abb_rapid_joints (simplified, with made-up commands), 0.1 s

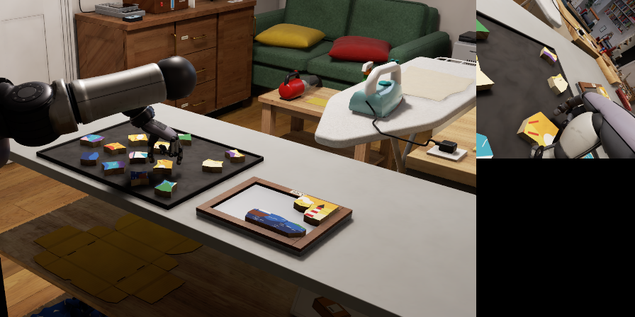R joints 110 54 55 112 -113 -94 136, 464 -258 877, 0 0 -100, 22 -98 0, 36, tips 13 6 104, 12 73 105, 5 37 63, -8 34 55. Torso joints 742. Base. Camera -913 -849 1522, 88 26 -39, 29 -96 3
MoveAbsJ [109.5,53.5,54.8,112.4,-112.8,-94.4,136.1], v10, fine, tool0;
g_MoveTo 36.1;
Set_thumb [12.9,5.8,104.3];
Set_index [12.4,72.6,105.4];
Set_middle [5.2,36.6,62.5];
Set_ring [-8.3,33.6,55.3];
Set_torso [742.1];
Set_base [0.0,0.0,0.0];

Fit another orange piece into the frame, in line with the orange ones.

MoveAbsJ [108.3,52.9,54.2,111.8,-113.6,-93.2,137.0], v80, fine, tool0;
g_MoveTo 30.8;
Set_thumb [12.9,9.8,104.3];
Set_index [12.4,68.2,105.4];
Set_middle [5.2,36.6,62.6];
Set_ring [-8.1,34.3,54.8];
Set_base [-0.1,0.2,0.0];
